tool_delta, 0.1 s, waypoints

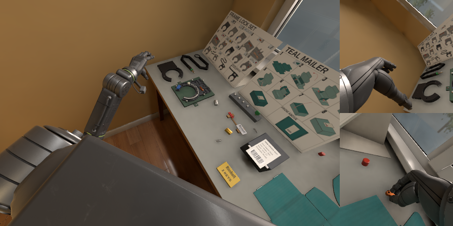R 778 572 76, 2 100 6, 46 -6 89, 4, tips 12 28 105, 20 44 106, 6 46 105, -8 34 50, -18 33 44. L -96 368 484, 28 71 64, -28 70 -65, 81, tips 13 10 103, 18 -89 104, 3 -90 105, -11 -90 102, -24 -88 86. Base. Camera 1366, 0 84 54, 100 0 0

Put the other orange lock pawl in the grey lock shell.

R501500487500500500496t502512496i498493498m499495498r500500499l500501499 L499500500500500500500t500500500 B500499500
